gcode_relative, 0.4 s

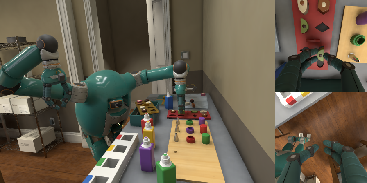R 332 -410 196, 0 0 -100, 11 -99 0, 12, tips 0 -15 145, 12 14 146, -12 14 147. L 530 146 45, 1 -1 -100, 52 -86 1, 12, tips 0 14 145, 12 -15 146, -12 -15 146. Base. Camera 1017 -602 378, -72 65 -23, 68 73 -9

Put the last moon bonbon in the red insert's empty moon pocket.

T1 G91 G1 X0.0 Y0.0 Z0.0 A0.0 B0.0 C0.0 S11.6
T2 G91 G1 X0.5 Y-1.5 Z-10.3 A0.5 B0.2 C-1.6 S0.0
